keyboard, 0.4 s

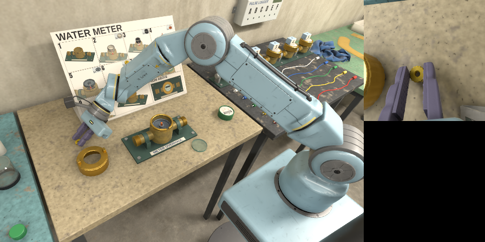R -257 558 466, -56 62 -55, -71 -1 71, 19. Camera 579, 8 69 72, 99 -11 0

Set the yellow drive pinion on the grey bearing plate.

> d76 r36 w17 e3 x6
